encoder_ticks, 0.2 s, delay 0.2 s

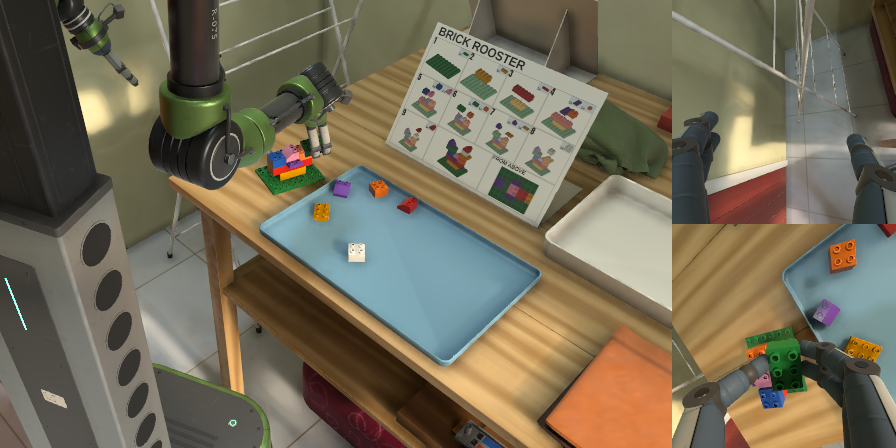R joints 8 -15 99 43 -47 109, 464 -212 110, 27 0 -96, -74 -64 -20, 25, tips 0 -21 144, 12 21 146, -12 22 146. L joints 18 -12 110 29 -91 27, 487 281 193, 66 10 -74, -42 -78 -47, 126, tips 0 75 145, 12 -74 147, -12 -74 147. Torso joints 816. Base. Camera -657 -661 951, 71 25 -66, 36 -93 4
2135,1874,3175,2535,1513,3291,25,0,-21,144,12,21,146,-12,22,146,2253,1911,3299,2373,1007,2360,126,0,75,145,12,-74,147,-12,-74,147,816,0,0,2048

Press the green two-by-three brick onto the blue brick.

1987,1951,3140,2395,1370,3497,10,0,4,132,12,-2,138,-12,0,138,2253,1910,3301,2373,1007,2360,126,0,75,145,12,-74,147,-12,-74,147,816,0,0,2048
